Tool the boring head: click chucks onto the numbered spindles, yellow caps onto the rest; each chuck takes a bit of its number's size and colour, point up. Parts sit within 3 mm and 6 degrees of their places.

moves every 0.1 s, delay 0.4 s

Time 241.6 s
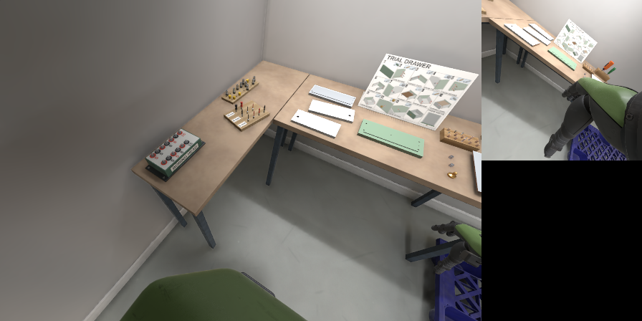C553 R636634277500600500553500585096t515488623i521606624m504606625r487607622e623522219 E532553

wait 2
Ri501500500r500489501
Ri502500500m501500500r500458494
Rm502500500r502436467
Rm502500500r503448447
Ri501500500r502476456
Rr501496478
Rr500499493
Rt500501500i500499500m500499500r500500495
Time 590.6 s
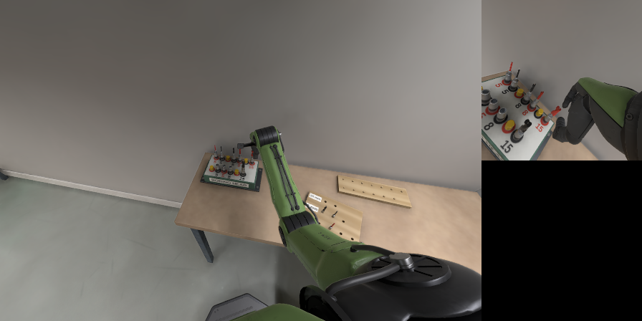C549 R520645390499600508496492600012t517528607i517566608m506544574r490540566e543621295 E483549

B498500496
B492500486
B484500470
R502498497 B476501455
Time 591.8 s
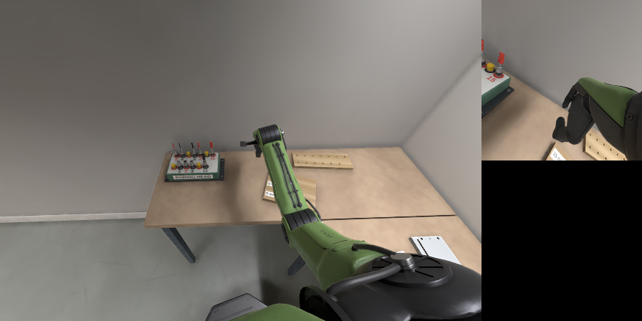C549 R522645390500600508497492600012t517528607i517566608m506544574r490540566e544621295 E483549

B487501476
hold
R498501503
hold
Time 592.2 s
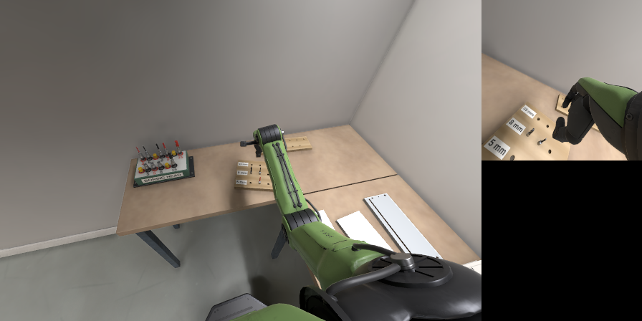C549 R521645391499600508497492600012t517528607i517566608m506544574r490540566e542621297 E483549

hold
hold
hold
hold
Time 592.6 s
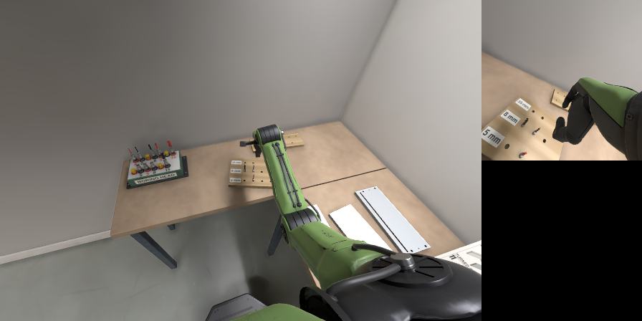C549 R521645390499600508497492600012t517528607i517566608m506544574r490540566e544621295 E483549

hold
R499507501t500501500i500499500 B500500500
R499515501500499500500t501503499i501497499m500500499r500500499
R498527501500498500500t500503500i500497500m500500501r500500499
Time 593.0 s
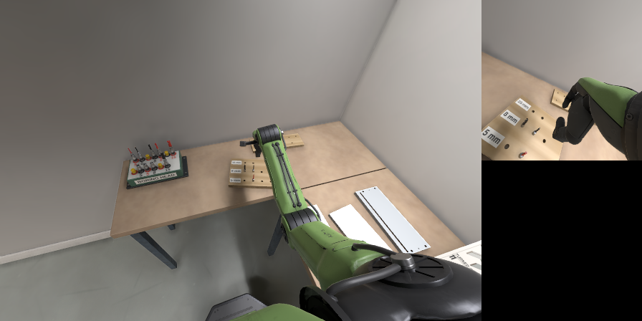C549 R521645391500600508497492600012t517528607i517566608m506544574r490540566e544621295 E483549

R498538502500498500500t500502499i500498499m500500499
R498545501500498500500t500501500i500499500m500500501r500500501
R499545500500498500500i500498499m500500499r500501500
R500540500i500500501m500500501r500500501
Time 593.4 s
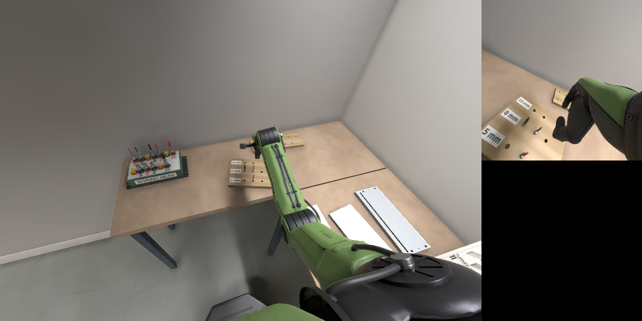C549 R521651391499600508496492600009t517530606i518564608m506544574r490540566e543621294 E483549

R500533500501499500500
R500523500501499500500i500501500
R500515499
R500507500
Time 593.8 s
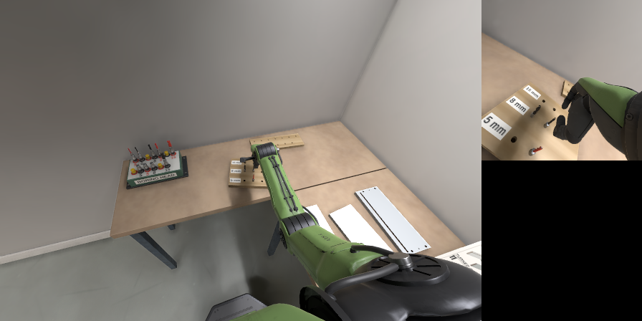C549 R520670391499600507493493599007t517531606i518563607m506543573r490541566e542622293 E483549

hold
hold
hold
hold
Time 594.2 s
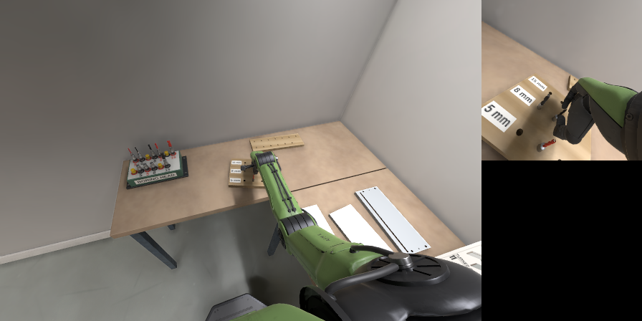C549 R520678391499600508492492599008t517531606i518564608m506544574r490540566e542622293 E483549

Rt500504500i500496500
Rt500505500i500495500
hold
Ri501495500
Ri501495500
Rt500501500i501495500
